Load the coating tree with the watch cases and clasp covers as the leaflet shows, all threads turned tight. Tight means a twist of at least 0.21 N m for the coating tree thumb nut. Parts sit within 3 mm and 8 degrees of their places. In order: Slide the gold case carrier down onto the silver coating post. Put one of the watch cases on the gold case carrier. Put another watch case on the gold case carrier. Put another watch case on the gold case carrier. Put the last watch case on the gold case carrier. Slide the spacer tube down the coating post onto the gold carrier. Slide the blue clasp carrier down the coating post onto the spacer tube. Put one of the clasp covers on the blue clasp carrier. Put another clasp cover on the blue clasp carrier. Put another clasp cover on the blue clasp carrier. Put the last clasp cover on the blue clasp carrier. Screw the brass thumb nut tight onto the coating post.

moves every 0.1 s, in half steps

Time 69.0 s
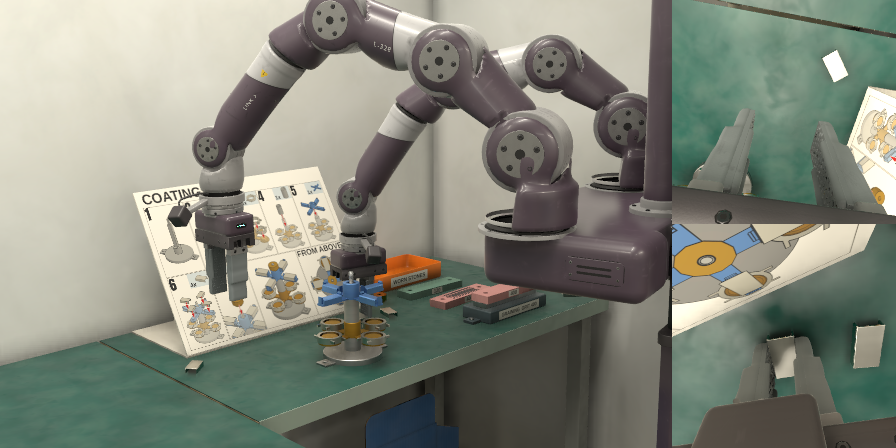C512 R510635651501600500589499546019e554524638 L456602586500600500436500577046e505498566

R504488500
R504476500
R500460494
R497444484500498500500
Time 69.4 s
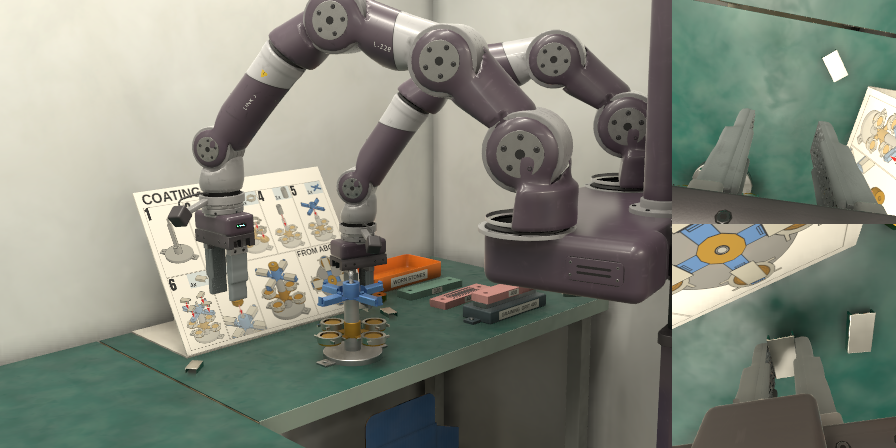C512 R510628650500600500589500546019e555520637 L456602586500600500436500577046e505498566

R494430468500494500500
R489422451500490500500
R481422431498488500500
R476428417498486500500
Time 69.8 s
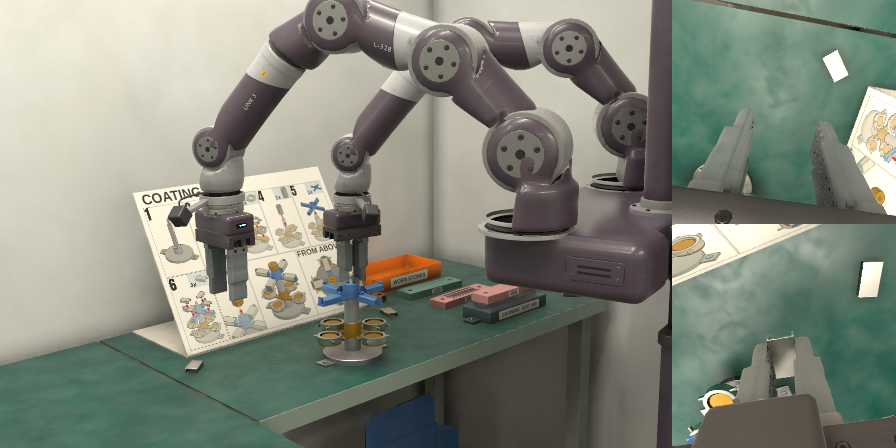C512 R506612638500600500585500553019e557508630 L456602586500600500436500577046e505498566

R474430410500484500500
R476436409500484498500
R478452415498486498500
R479470427498488500500
